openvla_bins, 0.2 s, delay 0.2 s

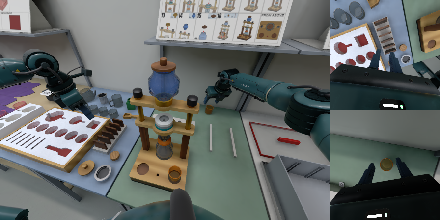R 267 -50 713, -4 44 90, 99 -8 8, 60. L -295 15 476, 15 67 72, 67 47 -58, 25. Base. Head 6 39. Camera 1275, 0 -78 -63

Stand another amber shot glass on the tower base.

128 136 132 126 128 128 138 128 128 128 128 128 128 59 128 128 128 128 128
